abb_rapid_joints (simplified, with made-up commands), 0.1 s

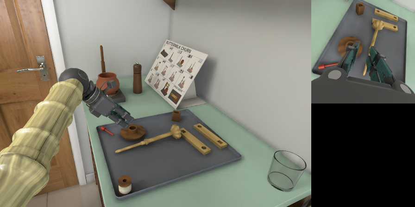R joints 134 88 57 136 61 79 67, 610 -452 122, 64 -20 -74, -29 -96 1, 31. Torso joints 638. Base. Camera 235 -982 521, 63 62 -46, 71 -70 3
MoveAbsJ [134.3,87.6,56.7,136.4,60.5,79.0,66.9], v10, fine, tool0;
g_MoveTo 30.6;
Set_torso [637.9];
Set_base [0.0,0.0,0.0];

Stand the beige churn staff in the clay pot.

MoveAbsJ [133.2,92.1,55.3,137.1,57.2,78.7,66.6], v300, fine, tool0;
